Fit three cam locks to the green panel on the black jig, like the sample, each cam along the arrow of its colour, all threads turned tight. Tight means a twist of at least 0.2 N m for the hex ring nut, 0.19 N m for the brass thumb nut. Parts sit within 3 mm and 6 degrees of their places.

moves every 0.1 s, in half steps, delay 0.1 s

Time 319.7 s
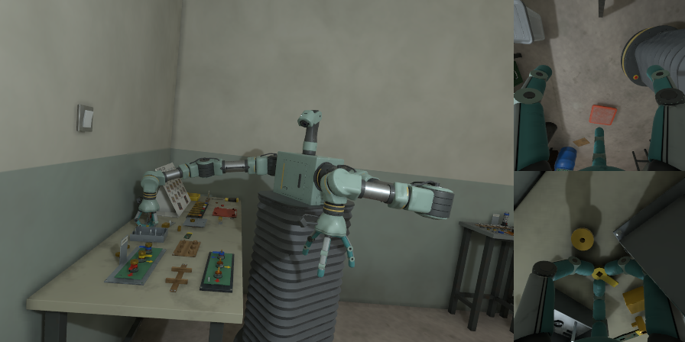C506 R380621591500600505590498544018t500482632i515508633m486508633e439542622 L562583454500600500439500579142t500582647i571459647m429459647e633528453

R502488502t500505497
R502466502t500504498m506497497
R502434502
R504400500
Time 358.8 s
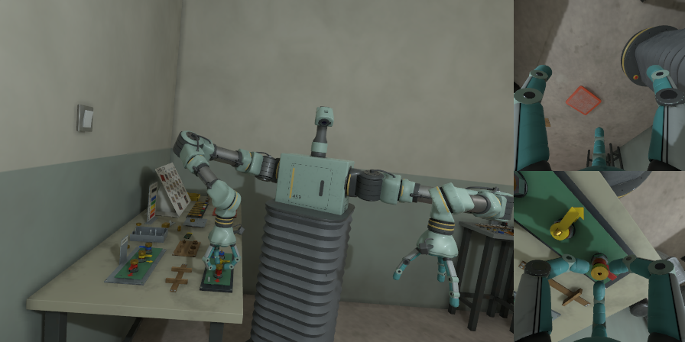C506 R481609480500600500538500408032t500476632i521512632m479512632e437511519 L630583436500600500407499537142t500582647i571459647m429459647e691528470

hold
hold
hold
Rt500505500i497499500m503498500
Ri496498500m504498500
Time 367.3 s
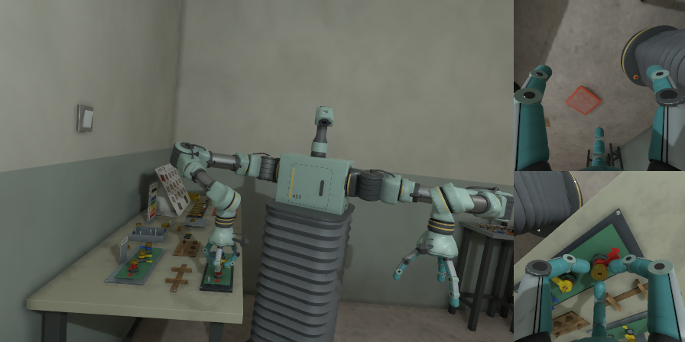C506 R481609480500600500418500443031t500476633i520511632m480512632e434521522 L630583436500600500407500537142t500582647i571459647m429459647e691528470

R500498502500364498500
R500498502500364498500
R500498504500372500500
R500498504500412500500
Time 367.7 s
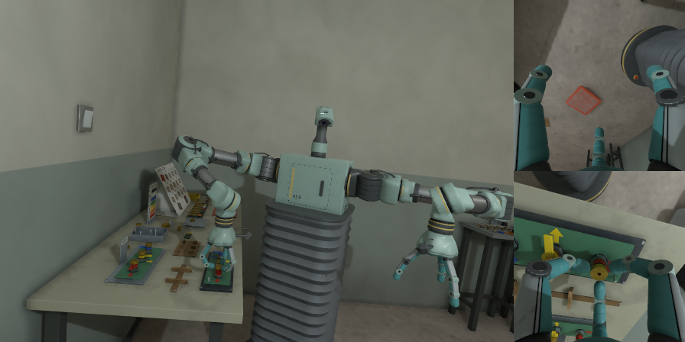C506 R481609480500600500487500401031t500476633i520511632m480512632e436515520 L630583436500600500407499537142t500582647i571459647m429459647e691529470

R500498504500456500500
R500498502500488500500
hold
hold
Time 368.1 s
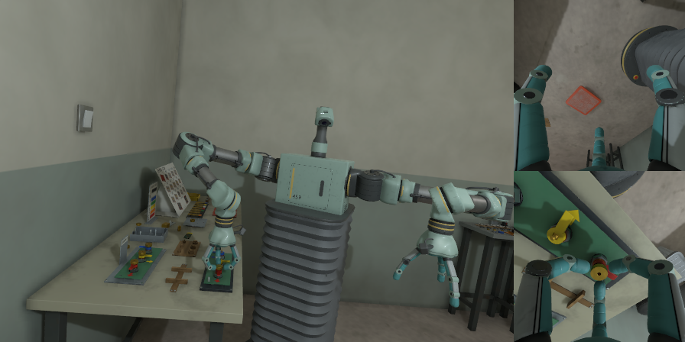C506 R481609480500600500527500404031t500476633i520511632m480512632e437512519 L630583436500600500407499537142t500582647i571459647m429459647e691529470

Rt500505500i496498500m503498500
Rm504497500
Rt500505500i496498500
R498498504t500504500i496498500m504497500
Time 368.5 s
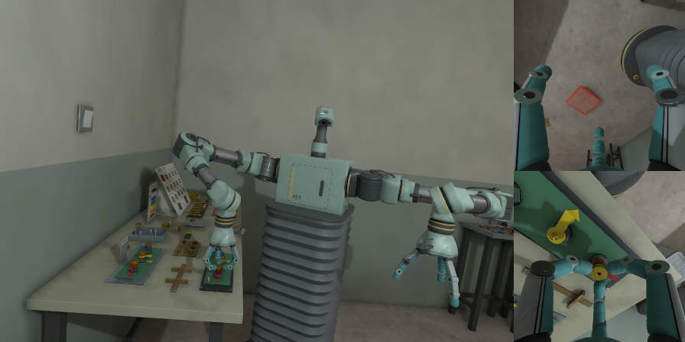C506 R481609480500600500527500404023t500480633i517510632m483510632e437512519 L630583436500600500407499537142t500582647i571459647m429459647e691529470

Rt500498500i496498500m504498500
Rt500500499i498499499m502499499
Rt500505496i492495494m507496494
Rt500508495i489494492m510494492
hold
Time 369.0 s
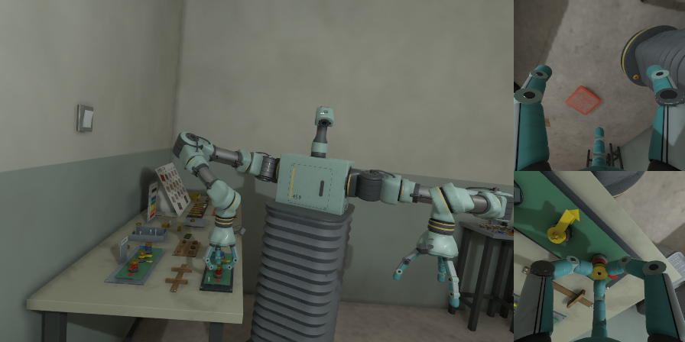C506 R481609480500600500527500404020t500481632i516509633m485509632e437512519 L630583436500600500407499537142t500582647i571459647m429459647e691529470

Rm510494494
Rt500507497i489494493
Rt500508496i487493492m512493493
R500498504500508500500t500509495i486492490m513492491
R500500504500548500500
R500500504500594500500t500510494i485492489m514492490
R500500504500628500500
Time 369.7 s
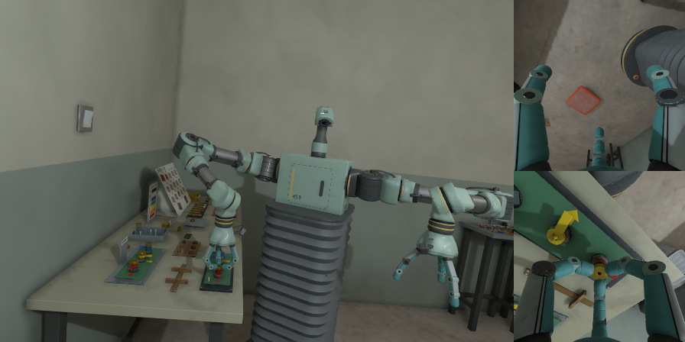C506 R481609480500600500519500402018t500483632i515509632m486509632e437513520 L630583436500600500407499537142t500582647i571459647m429459647e691529470

R500500504498638500500
R500500502498640500500
R500500502498642500500
R500500502500642500500e491534509
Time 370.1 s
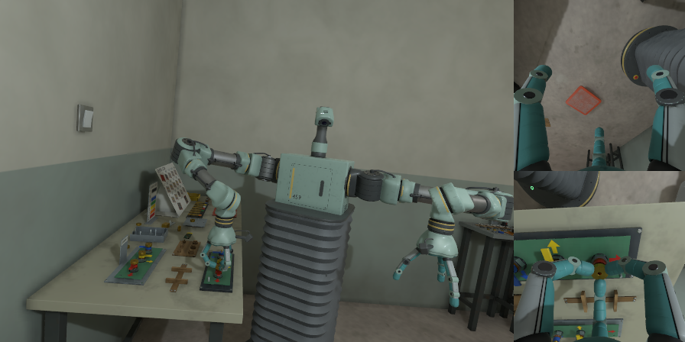C506 R481609480500600500443500418018t500483632i515509632m486509632e434518522 L630583436500600500407499537142t500582647i571459647m429459647e691529470

R500500502500642500500
R500500502500640500500
R500500502498640500500
R498500502498640500500
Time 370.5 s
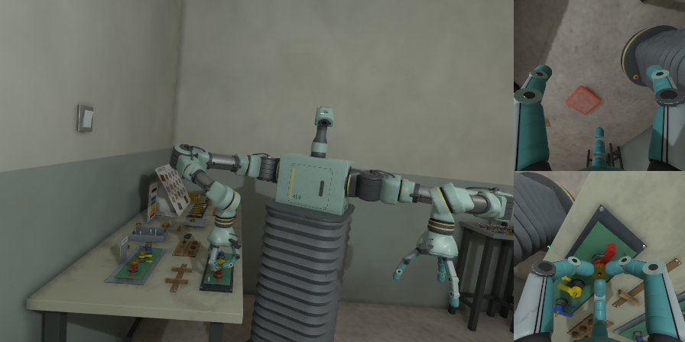C506 R481609480500600501400500502018t500483632i515509632m486509632e432526525 L630583436500600500407499537142t500582647i571459647m429459647e691529470

R498500502500642500500
R498500502500642500500
R498500502500642500500
R498500502500640502500e497532508
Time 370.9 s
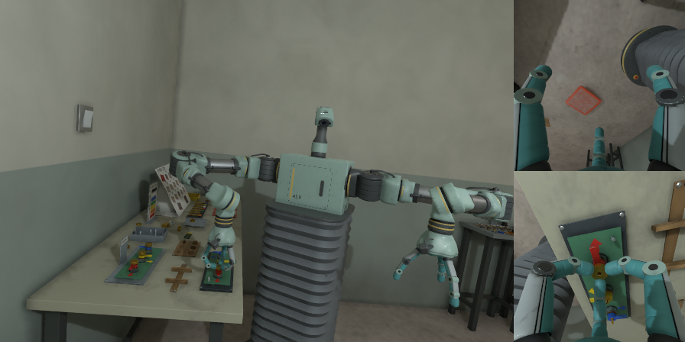C506 R481609480501600500428500570018t500483632i515509632m486509632e432531526 L630583436499600500407499537142t500582647i571459647m429459647e691529470

R498500504500640502500
R498500504500640502500
R498500504500642500500
R498500504500642500500
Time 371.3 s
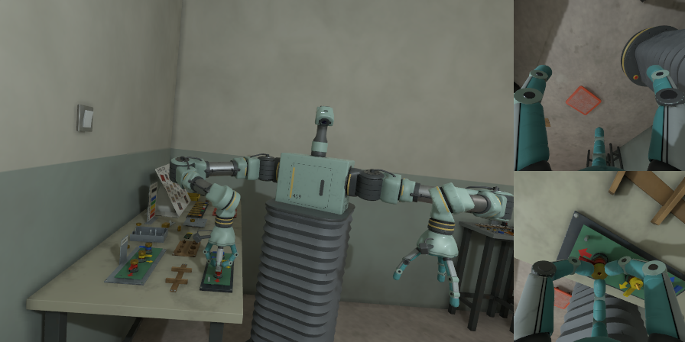C506 R481609480500600500517500599018t500483632i515509632m486509632e431539528 L630583436499600500407499537142t500582647i571459647m429459647e691528470

R498500504500642500500
R498500504500640500500i484493489
R500500504500640500500
R500500504500640500500
